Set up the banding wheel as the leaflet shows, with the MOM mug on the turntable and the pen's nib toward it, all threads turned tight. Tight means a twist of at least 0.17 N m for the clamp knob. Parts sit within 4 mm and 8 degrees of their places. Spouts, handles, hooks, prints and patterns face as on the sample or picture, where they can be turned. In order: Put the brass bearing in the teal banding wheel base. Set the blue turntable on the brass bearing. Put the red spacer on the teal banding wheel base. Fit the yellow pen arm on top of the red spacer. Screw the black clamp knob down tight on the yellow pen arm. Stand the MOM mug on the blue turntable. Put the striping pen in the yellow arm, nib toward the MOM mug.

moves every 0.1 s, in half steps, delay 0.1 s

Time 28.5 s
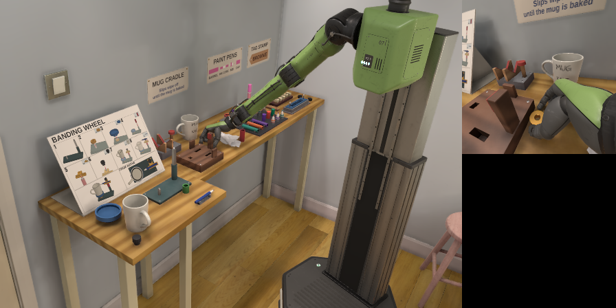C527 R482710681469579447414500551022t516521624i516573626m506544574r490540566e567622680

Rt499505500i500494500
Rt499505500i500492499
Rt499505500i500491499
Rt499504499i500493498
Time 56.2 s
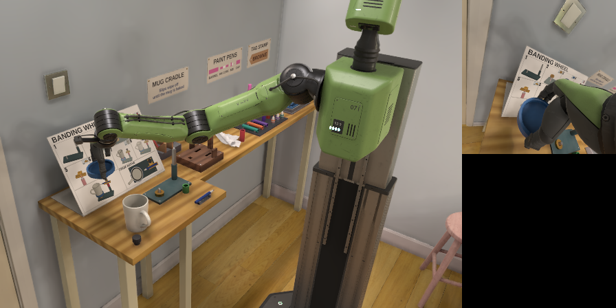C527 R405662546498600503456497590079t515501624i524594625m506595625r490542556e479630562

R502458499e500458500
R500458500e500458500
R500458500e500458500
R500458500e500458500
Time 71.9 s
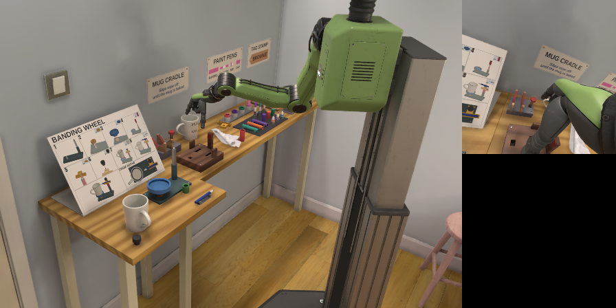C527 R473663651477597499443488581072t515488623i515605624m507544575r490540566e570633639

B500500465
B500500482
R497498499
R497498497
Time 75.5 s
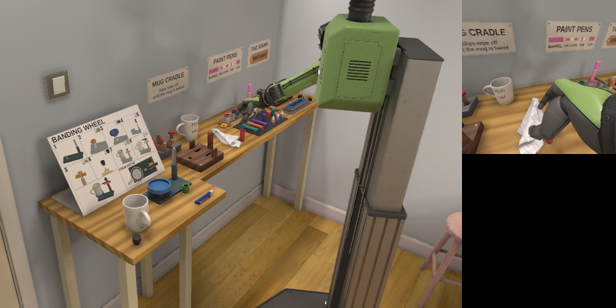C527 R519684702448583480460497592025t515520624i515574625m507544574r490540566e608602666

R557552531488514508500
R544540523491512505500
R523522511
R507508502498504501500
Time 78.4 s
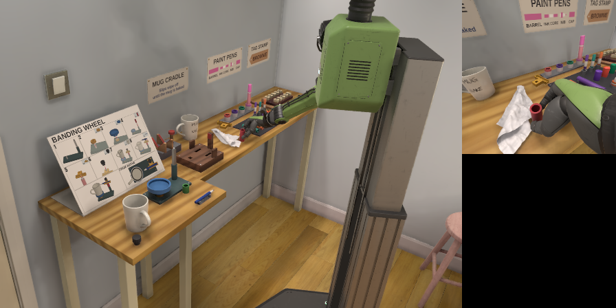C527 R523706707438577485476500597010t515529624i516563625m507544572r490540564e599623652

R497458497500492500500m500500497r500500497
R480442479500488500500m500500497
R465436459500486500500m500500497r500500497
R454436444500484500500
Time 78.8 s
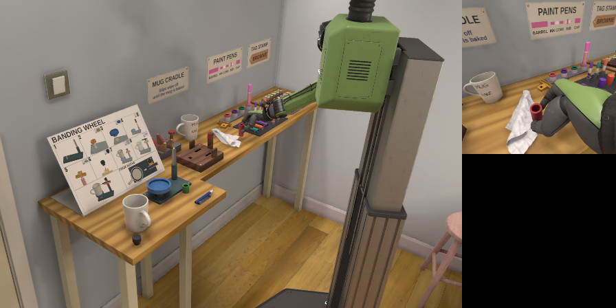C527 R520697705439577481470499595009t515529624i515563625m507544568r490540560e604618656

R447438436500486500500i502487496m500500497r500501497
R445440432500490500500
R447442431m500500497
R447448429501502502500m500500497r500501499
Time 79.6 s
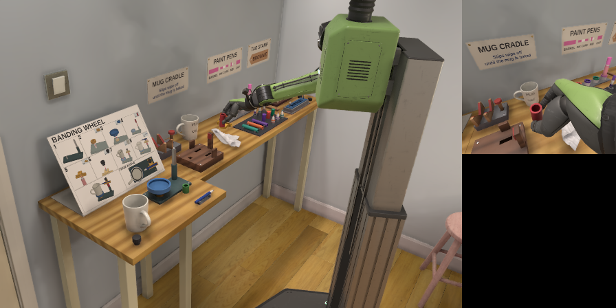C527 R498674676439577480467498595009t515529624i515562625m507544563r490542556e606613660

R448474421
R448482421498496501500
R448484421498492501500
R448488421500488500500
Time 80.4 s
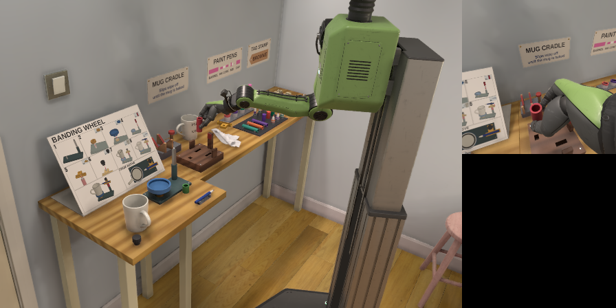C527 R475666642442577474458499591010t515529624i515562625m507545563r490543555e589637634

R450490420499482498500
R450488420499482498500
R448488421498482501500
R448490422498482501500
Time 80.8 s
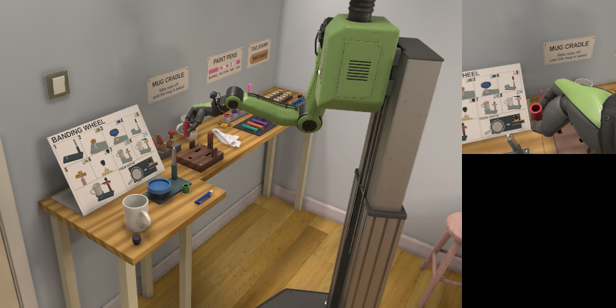C527 R464664625446577467447499585010t515529624i515562625m507545563r490543555e578643619

R452496428498482501500
R468510450500488500500
R483524474500492500500
R494520489
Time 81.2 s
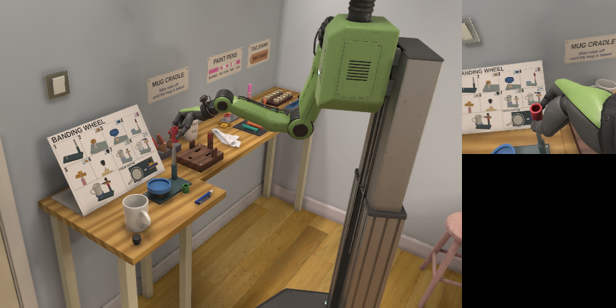C527 R456664612450577461439500579010t515529624i515562625m507545563r490543555e568644608

hold
hold
hold
R500518500502498499500
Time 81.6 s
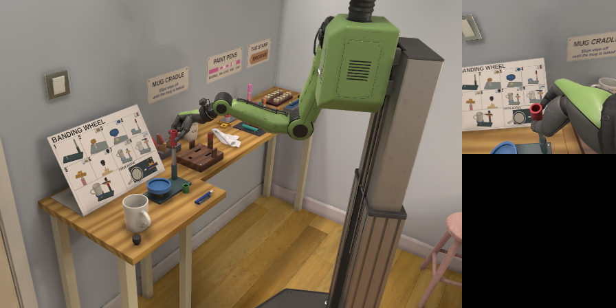C527 R455666612450577461438500578010t515529624i515562625m507545563r490543555e568645606

R501534502503496497500
R501544502
R500546500
R500548500500498500500
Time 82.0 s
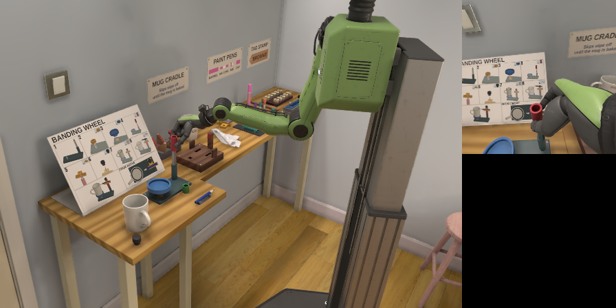C527 R455673612451578461437499577010t515529624i515562625m507545563r490543555e568645606

R500546500
R500544500
R501542502
R501534502
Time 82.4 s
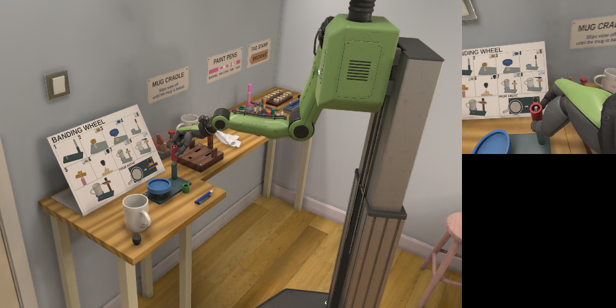C527 R455683612452578460436499577010t515529624i515563625m507545563r490543555e568645605

R500522500
R500510500
hold
hold
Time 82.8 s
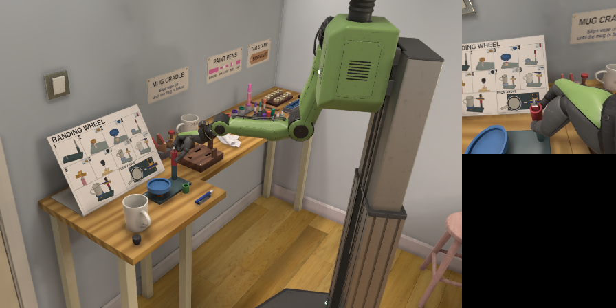C527 R455687612452578460436499577010t515529624i515562625m507545563r490543555e568645605

R500500500t501506498i501493498
Rt500501500i500499500
Rt500499500i500502500
Rt500498500i500503500
Rt500497500i500504500
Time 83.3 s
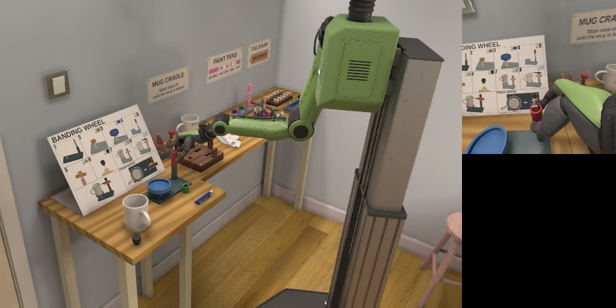C527 R455687612452578460436499577013t515528624i515564626m507545563r490543555e568645605

Rt500492500i500508500m500500502r500499503
Ri500508500m500498507r500499505
Rm499498507r500499505
Rm499499507r500499506
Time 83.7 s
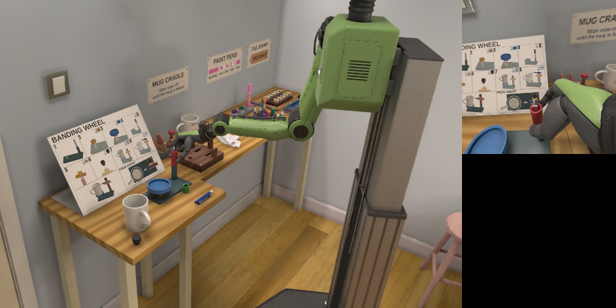C527 R455687612452578460436499577023t515520624i515573625m507544568r490542559e568645605

Ri500501500m500500505r500499505
R506492504r500499504
R515476512502502499500
R532462521502504499500
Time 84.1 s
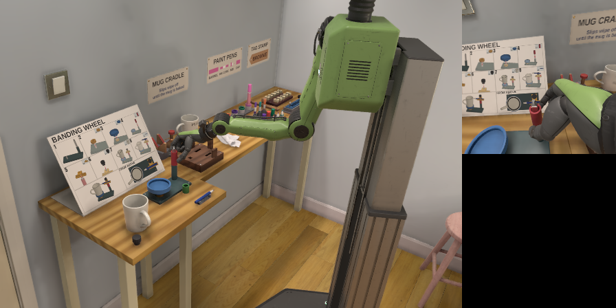C527 R456686612452578461436499577025t515519624i515574625m507543574r490540565e569645605

R551456527501506497500
R571470529501508496500
R587492527499510492500
R597510524498510488500
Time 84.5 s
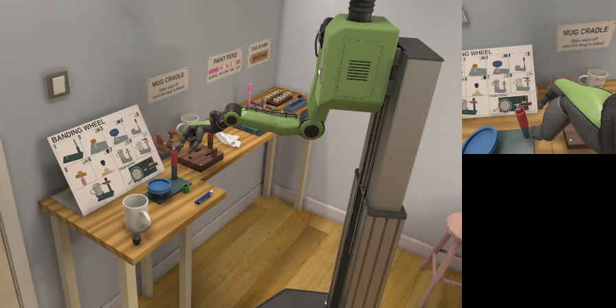C527 R468679618452580464440500580025t515519624i515574625m507543574r490540566e579645610

R599516524498510488500
R599518524498510488500
R601518523497510486500
R598516522496510487500
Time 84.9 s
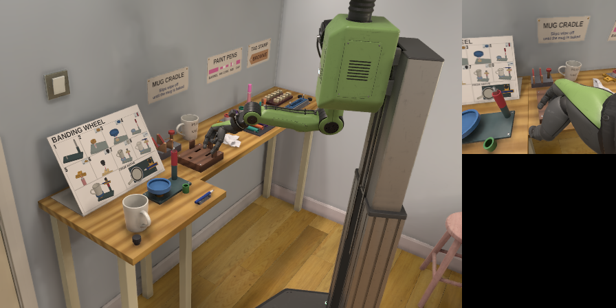C527 R490682624457583465446507584025t515519624i515574625m507543574r490540566e597643618

R599518524496510489500
R599518524496510489500
R601518523497510486500
R601518523497508486500
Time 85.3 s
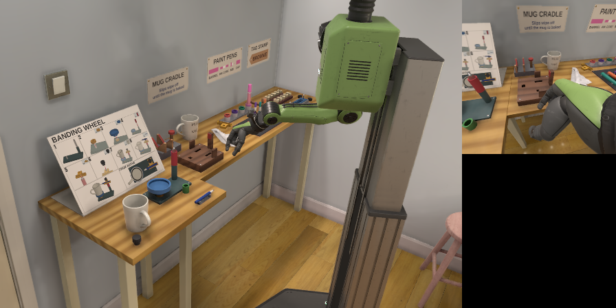C527 R511686629462586466454514588025t515519624i515574625m507543574r490540566e614636627

R599518524496506487500
R599518524496504489500
R599518524496502489500
R594516523496496489500
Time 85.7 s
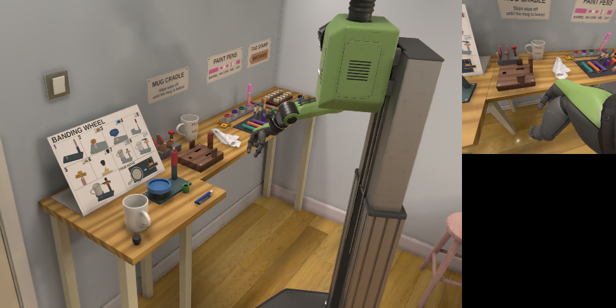C527 R533690634468588465459520589025t515519624i515574625m507543574r490540566e627622638

R583514520496492489500
R558510514497492492500
R527504506
R506500500501498497500
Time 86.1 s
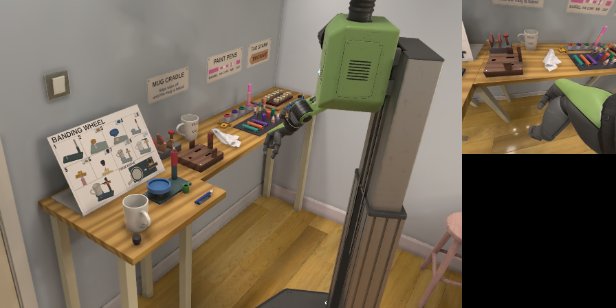C527 R548692638475589462456525586025t515519624i515574625m507543574r490540566e633607649

hold
R500500500
B500500502
B501500509
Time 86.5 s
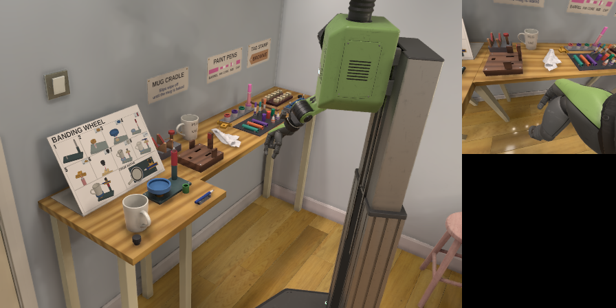C527 R548692638476590462456525586025t515519624i515574625m507543574r490540566e633606650

B503500519
B504500530
B505500539
R497500499 B506500548
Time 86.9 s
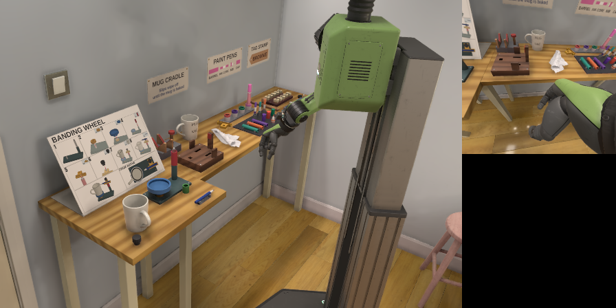C527 R542692634479590461451525583025t515519624i515574625m507543574r490540566e627606651

B507500556
R499500498 B508500563
B509501569
B510501574
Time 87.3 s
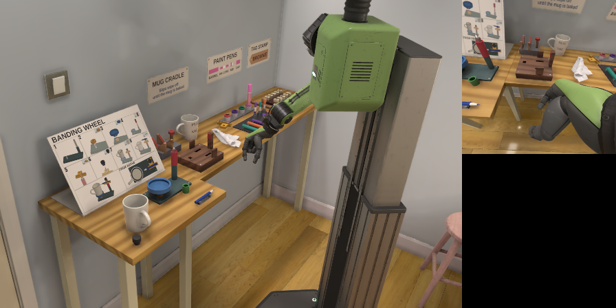C527 R525692623486590458437525574025t515519624i515574625m507543574r490540566e608607654

B510501578
R499500498 B510501581
B511501582
B511501583
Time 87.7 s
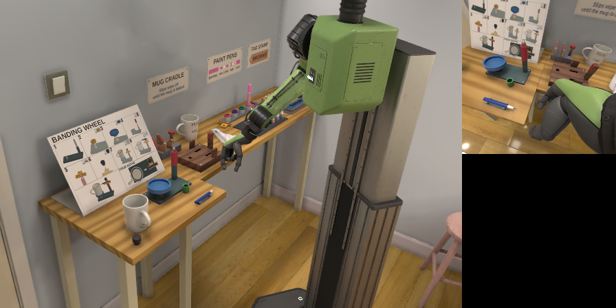C527 R506692604496590456422525557025t515519624i515574625m507543574r490540566e581607653

B511501582
B510501579
B510501576
B509501571
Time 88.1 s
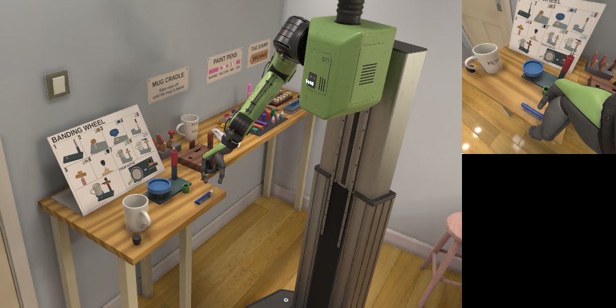C527 R491692580507590456410525537025t515519624i515574625m507543574r490540566e552607646

B509501565
B508501558
B506501550
B505500542
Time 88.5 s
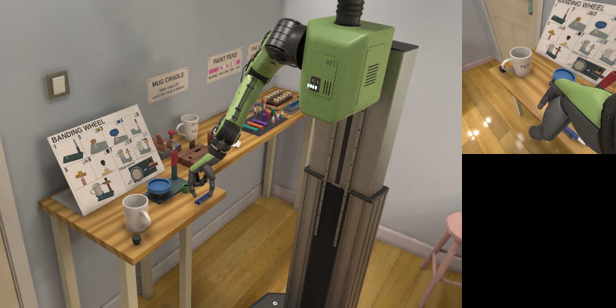C527 R484692559515590458405525520025t515519624i515574625m507543574r490540566e530607634

B504500533
R501498502 B503500524
B502500514
R501500502 B500500505
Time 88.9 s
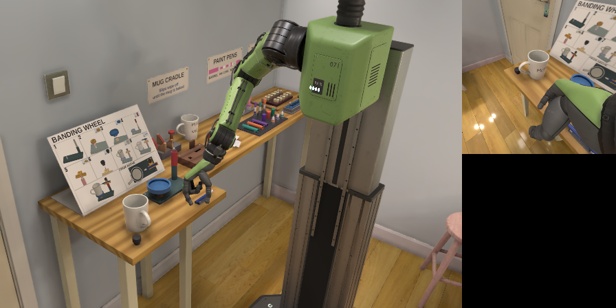C527 R482692549518590460404525511025t515519624i515574625m507543574r490540566e520607627

B494500502
B487500503
B479500506
B472500509
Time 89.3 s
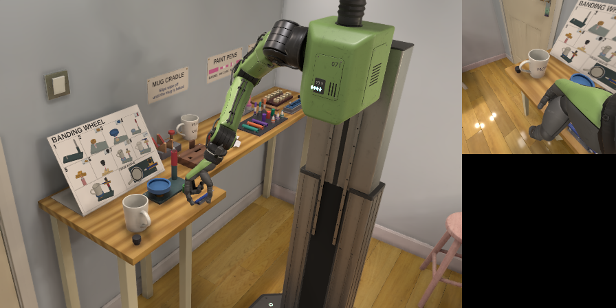C527 R484692551519590460404525510025t515519624i515574625m507543574r490540566e520606628

B464500512
B457500514
B451499516
B446499518
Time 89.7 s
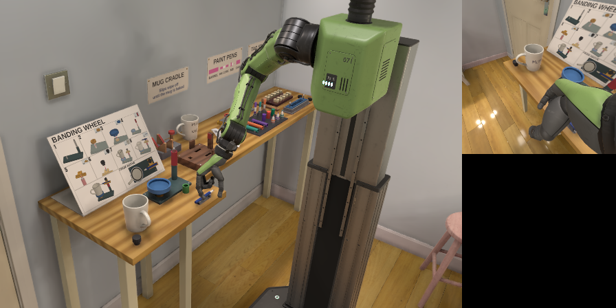C527 R494692560520590460403525507025t515519624i515574625m507543574r490540566e527606638

B441499518
B437499518
B433499520
B430499520
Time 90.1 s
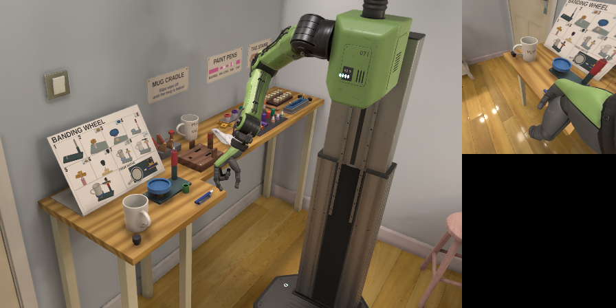C527 R509692576522590462403525502025t515519624i515574625m507543574r490540566e537606654

B428499521
B427498522
R499500498 B427498522
R499500498 B427499520
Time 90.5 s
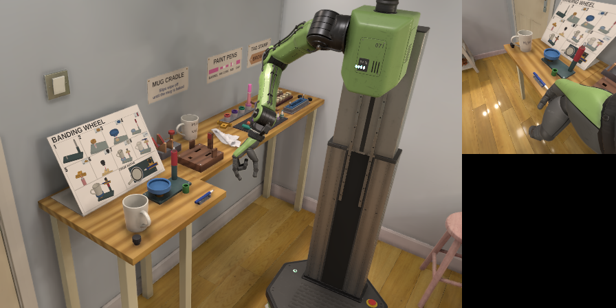C527 R525692596525590463403525495025t515519624i515574625m507543574r490540566e548606675

B428499519
B430499521
B434498521
B438499519
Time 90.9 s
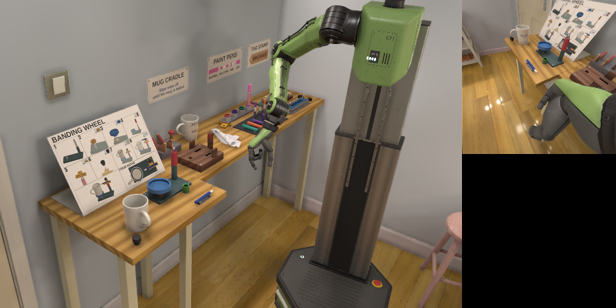C527 R540692617527590464404525490025t515519624i515574625m507543574r490540566e558607698

B443499516
B447499514
B453499514
B459499511
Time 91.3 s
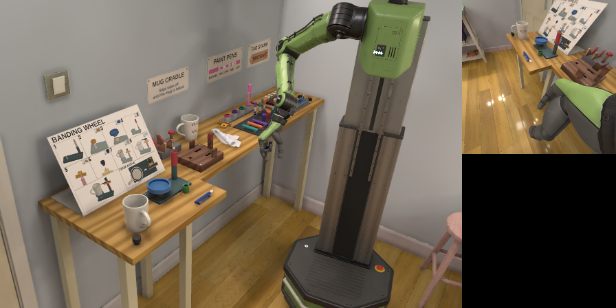C527 R551692633529590466404525485025t515519624i515574625m507543574r490540566e565607716

B466499509
B474500506
B481500504
B489500503
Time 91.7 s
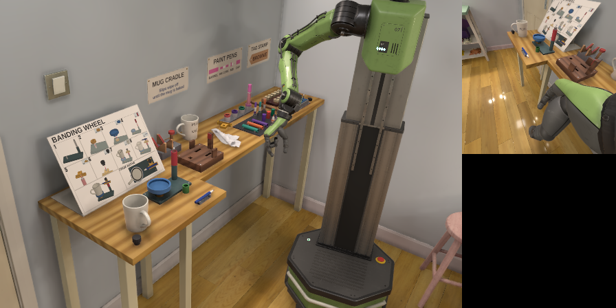C527 R557692644529590466405525482025t515519624i515574625m507543574r490540566e569607727

hold
R499500498
hold
hold
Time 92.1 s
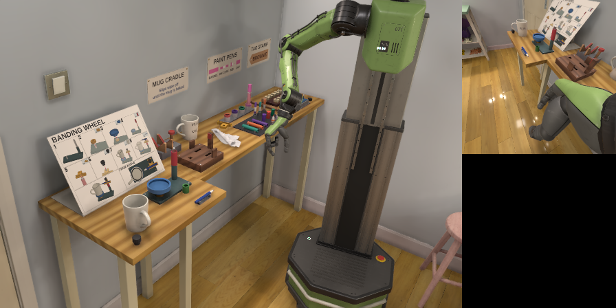C527 R558692644530590467405525482025t515519624i515574625m507543574r490540566e570606730

hold
R490502520504504501500
R477508539511508501500
R463512559515512501500
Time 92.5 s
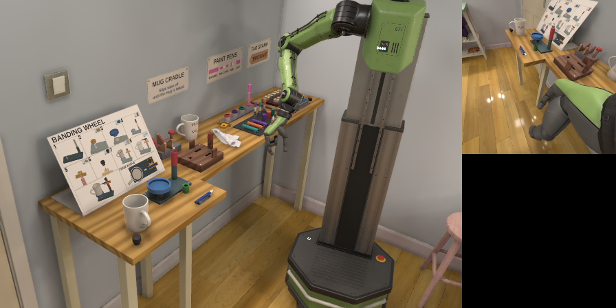C527 R556693647529590468404525484025t515519624i515574625m507543574r490540566e569605730

R455514574520514502500
R454514581520516504500
R452512584521516506500
R452510584522516507500
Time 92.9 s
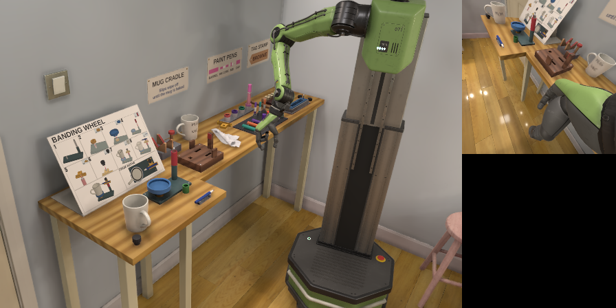C527 R547696663525594478403525498025t515519624i515574625m507543574r490540566e560596729

R452508582522516507500
R452506582520516510500
R453506579521516512500
R455504579520516514500
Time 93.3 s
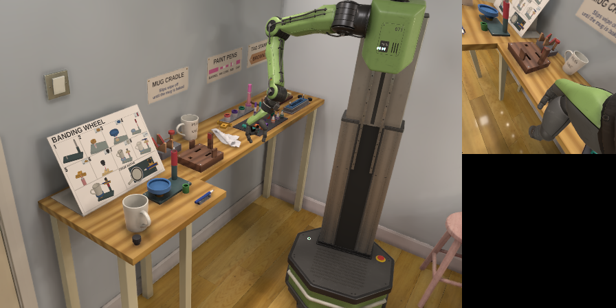C527 R536698681517598490402518513025t515519624i515574625m507543574r490540566e554588728

R454502577520518516500
R454502577520520516500
R454502577518520517500
R452500577518518515500
